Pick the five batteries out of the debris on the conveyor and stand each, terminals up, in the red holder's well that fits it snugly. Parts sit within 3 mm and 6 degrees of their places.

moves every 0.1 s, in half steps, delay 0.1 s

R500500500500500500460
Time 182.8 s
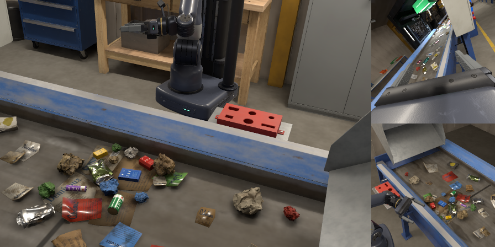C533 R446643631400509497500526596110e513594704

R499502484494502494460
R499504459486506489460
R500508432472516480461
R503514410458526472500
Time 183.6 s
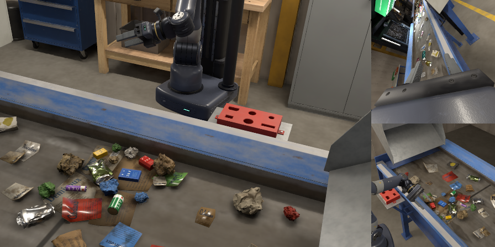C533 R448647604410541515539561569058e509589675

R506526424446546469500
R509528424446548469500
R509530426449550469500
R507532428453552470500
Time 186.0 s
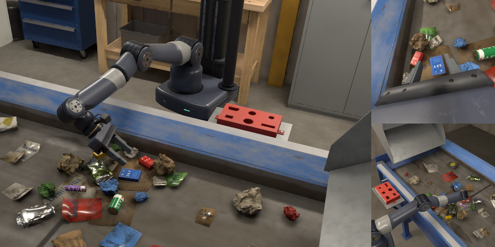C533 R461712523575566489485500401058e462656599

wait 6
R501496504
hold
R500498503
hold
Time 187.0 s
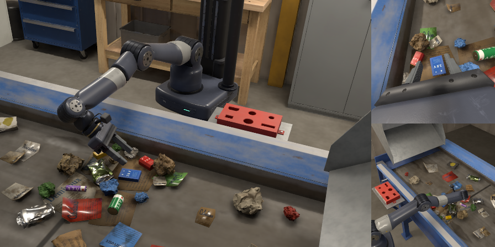C533 R461712523574566489485500401058e463655599

hold
hold
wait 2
R501524501
R500552500500502500500
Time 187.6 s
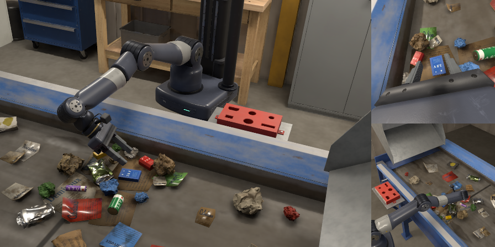C533 R461713523574566488485500401058e462656599

R501564501
R501560501
R501548501
R500534503
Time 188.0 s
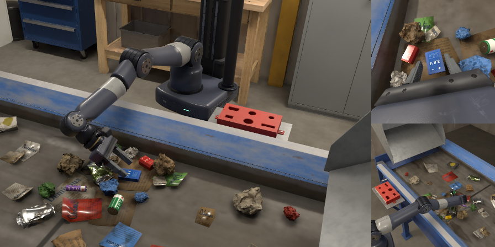C533 R461726523574566488484500401058e462662598

R500516503
hold
hold
R500498503500500500460
R500498503500500500460
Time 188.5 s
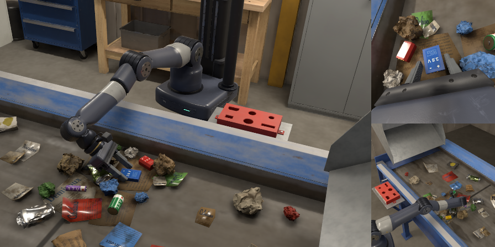C533 R461730523574566488484500401058e461665597

R500498503500500500460
R500498503500500500460
R500498503500500500490
R501498501500500500490
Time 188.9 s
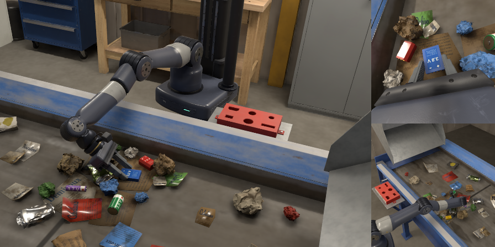C533 R461730523574566488484500401045e461665597

R501498501500500500490
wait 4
R500478503
R500456503
R499436501
R500430503
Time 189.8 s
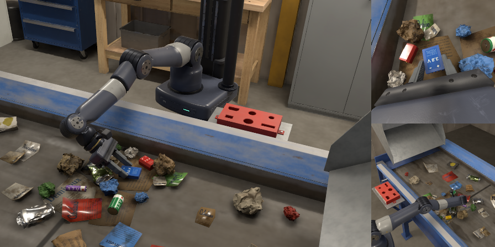C533 R461725523574566488484500401045e462662598

R500436503
R500456503
R500476500
R501490501
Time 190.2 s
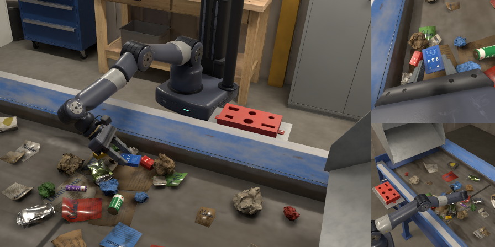C533 R461713523574566488484500401045e463656599

R501498501499500499500
R500498503
hold
R501494504
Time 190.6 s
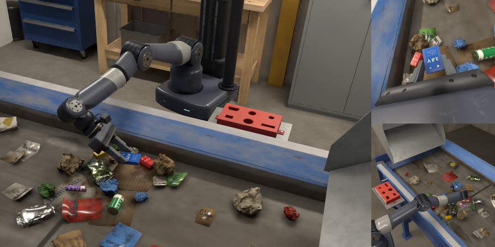C533 R461712523575565488484500401045e462656599

R510478507503500506500
R521458510506500511500
R541438519507498518500
R559426529510494527500
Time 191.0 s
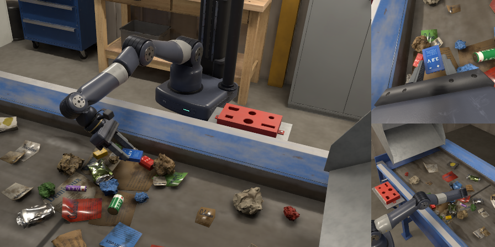C533 R464708524572569489484501401045e465649600

R579426537510490535500
R590436540508488540500
R597446544507484544500
R597456544504480547500
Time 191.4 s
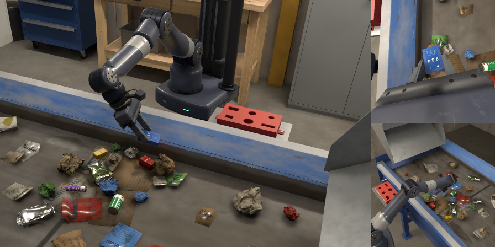C533 R480693530553585498489505401045e481624607

R603462544500476548500
R602468543494472548500
R602474543488468548500
R604476543486464548500
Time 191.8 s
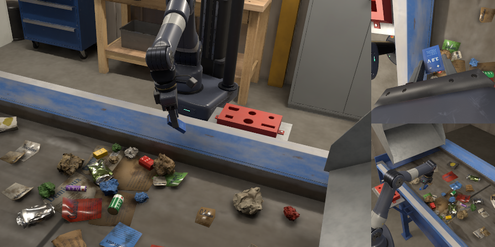C533 R502686540520598504505503400045e502608618

R607480540481460547500
R607484537480456542500
R610486537477452539500
R612490536476450535500
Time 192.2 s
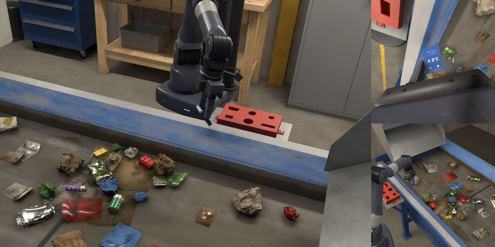C533 R525682548485598492535497406045e518599632

R612494536474450531500
R616498534476448527500
R619502534476448524500
R616508534477450520500
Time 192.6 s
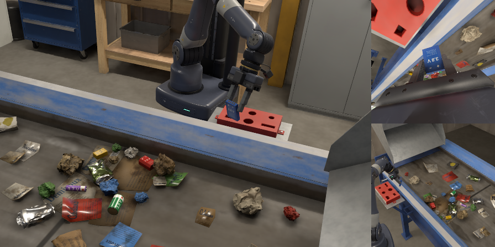C533 R550681555470588464569494427045e528596643

R610512534482454515500
R599516532487460513500
R573518523491470508500
R549516516494480506500
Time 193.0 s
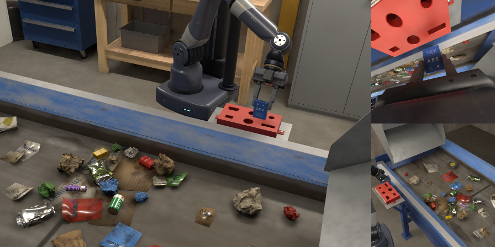C533 R574683562475578443590497456045e536597648

R521510507
hold
R497498500500500500500
hold
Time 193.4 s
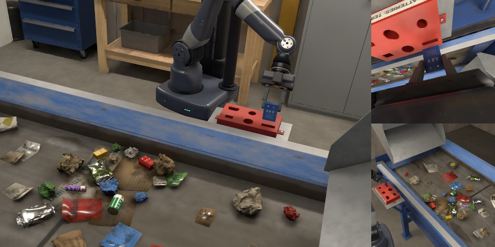C533 R581686564478576439593498464045e540598648

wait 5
R496498501
hold
R497498500
hold
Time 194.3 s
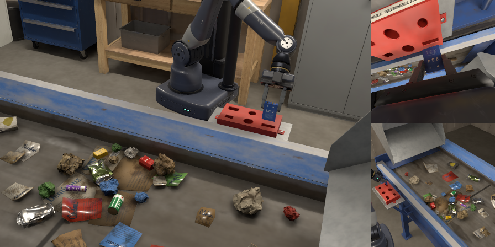C533 R581686564478576439593498464045e539598648

hold
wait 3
R500514497
R500528494501500501500
R500528494
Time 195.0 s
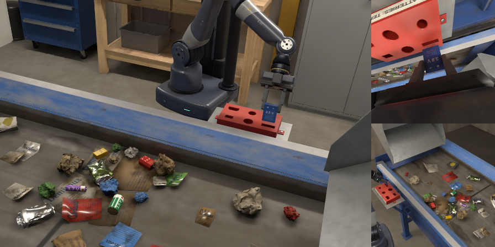C533 R581688564478576439593499464045e540598647

R500518500
R499514501
R499516501
R499520501
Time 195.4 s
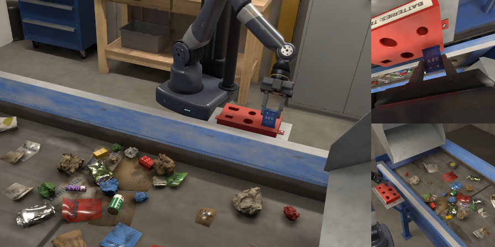C533 R581693563477576439593499464045e542600645

R499522501
R499522501
R499522501
hold
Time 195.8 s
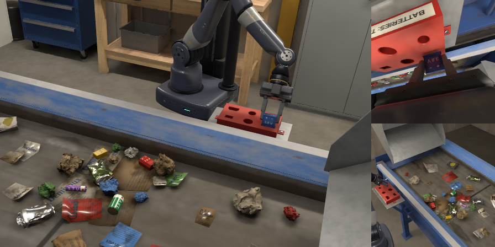C533 R581698563477576439593499464045e544601643

R499502501
R499500501501500499500
hold
hold
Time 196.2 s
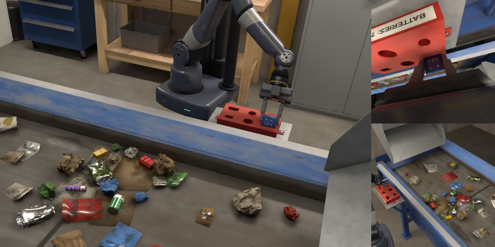C533 R581699563477576439593499464045e545602643

R499500501500500500515
R499500501500500500513
R497500500
hold
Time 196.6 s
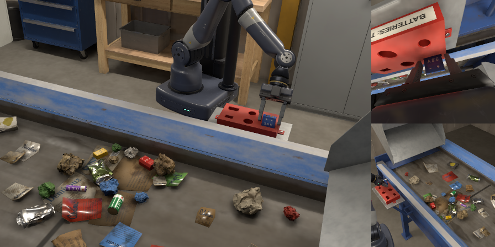C533 R582699563477576439593499464058e545602643

hold
hold
R499472501
R496444499499500496489
R477434486496504476500
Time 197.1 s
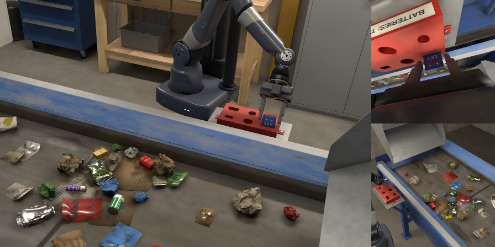C533 R582695563478576439593499464058e544601644

R455442469492508455500
R431458453489514438500
R415478443489522432500
R400492436492538438500
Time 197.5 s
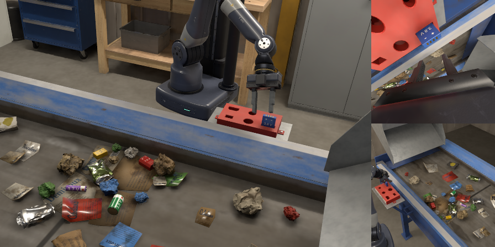C533 R570685555500576435583463458047e529595649

R390498434497552446500
R386504436500560452500
R384508434503564455500
R387510437504564456500
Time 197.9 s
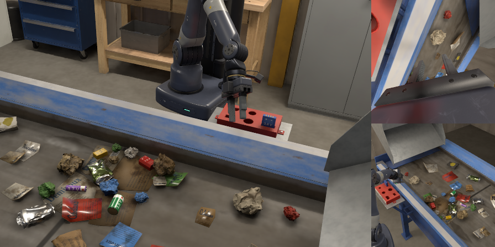C533 R547685541504573432540436434047e521594647

R387512437503566455500
R390514437500566455500
R391516439500564455500
R391518439497564455500
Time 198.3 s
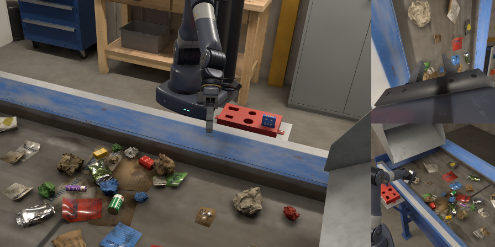C533 R523688526497575434481434427047e516597637

R391520439496564456500
R390522437495562455500
R389524436493562453500
R386528436495560455500
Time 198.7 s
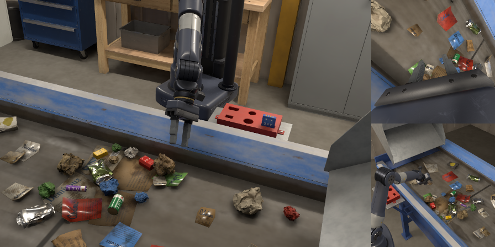C533 R499692512492575434430449451047e508603624

R386534436497558455500
R387540437502556456500
R391544439504550459500
R401550443504542465500
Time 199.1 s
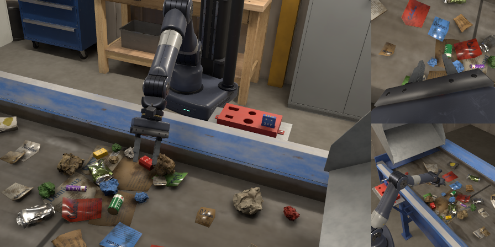C533 R474701498490578439403478488047e497616610

R410552449502536470500
R437542464497526480500
R458532477496516487500
R482516490
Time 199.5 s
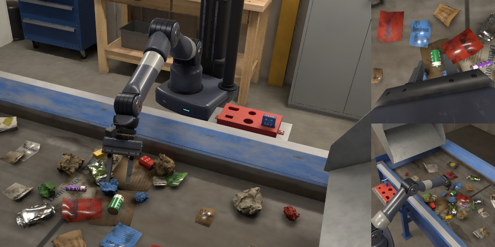C533 R457711488492580441401498512047e487633599

R496504499499502499500
hold
hold
R500498503
hold
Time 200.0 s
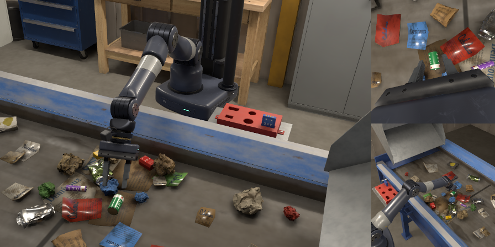C533 R455712487492580441401500514047e485637597

hold
hold
hold
R501496504
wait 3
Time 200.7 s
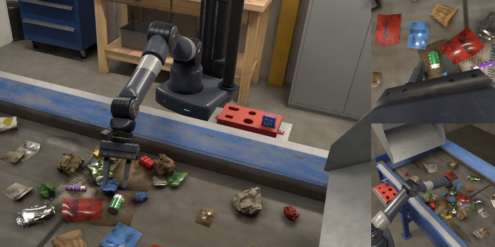C533 R455712487492580441401500514047e485636597

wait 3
R504524504506500500500
R508550506513498499500
R507562504510498499500
R501556501
R500544503
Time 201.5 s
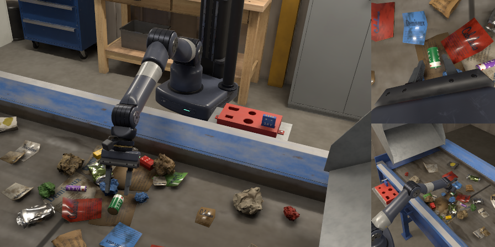C533 R457721487493584446401500513047e485642594

R500530503
R500514503
hold
hold
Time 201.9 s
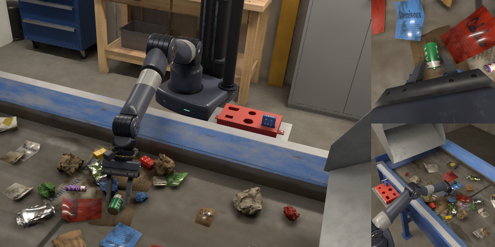C533 R457729487493584446401500513047e485645593

R499496504500500500460
R499498504500500500460
R500498503500500500460
R499498501500500500462
hold
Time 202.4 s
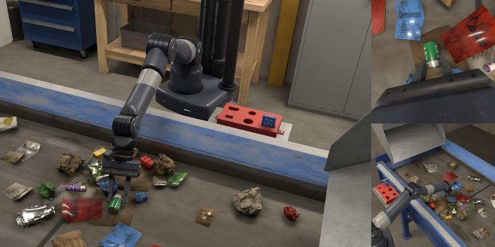C533 R457729487493584446401500513033e485645593

hold
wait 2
R500478503
R500456503
R501434501
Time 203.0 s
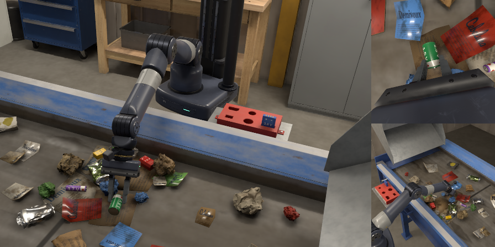C533 R457727487493584446401500513032e485645593

R500428503
R500436503
R499454501
R499474501
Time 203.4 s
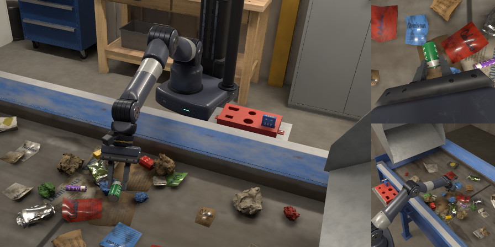C533 R457714487493584446401500513032e486639596

hold
hold
hold
R511474511500496508500
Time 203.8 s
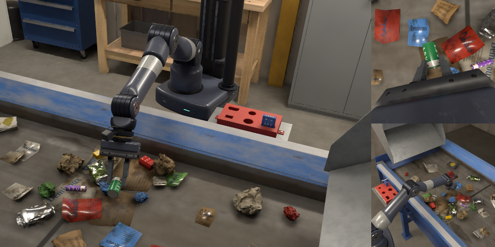C533 R457711487493584446401500513032e486638596

R524448521500488520500
R545428540496476535500
R563426555493464547500
R579426565494454554500
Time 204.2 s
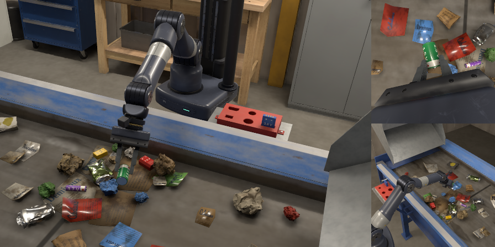C533 R464700493484580443402480500032e491627602

R583440567498448555500
R586454567504446555500
R585464568511446557500
R585470568514446557500
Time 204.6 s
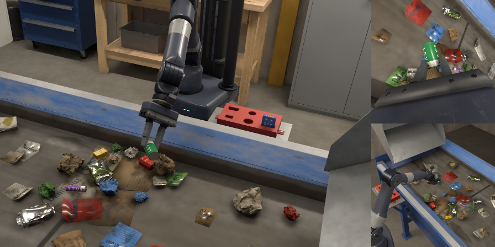C533 R482689507476572435426443465032e503608618

R579476565515448555500
R576480563515448558500
R576482563515448558500
R576486560514448557500
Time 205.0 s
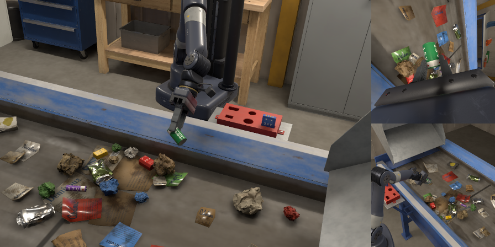C533 R500684521472568432475427437032e511600631

R575488558511446557500
R576490560508446557500
R576490560507446555500
R580492558505442554500
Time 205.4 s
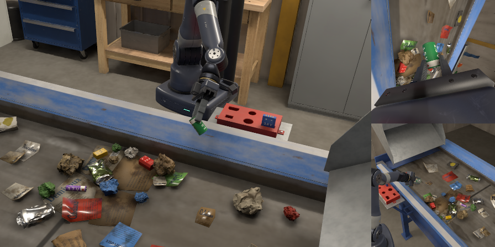C533 R517682534473561426534434433032e517595642

R582496560504440550500
R583498561503440548500
R586502561501438547500
R592506564498436544500
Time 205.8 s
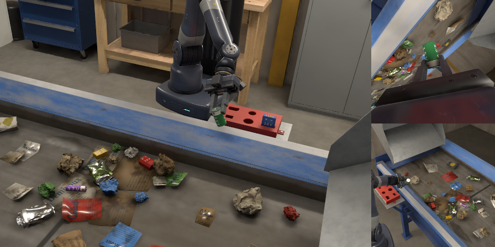C533 R535681547486555418581458458032e519592651

R596510571498434544500
R596516571497436540500
R592522567498442535500
R572522553498456527500
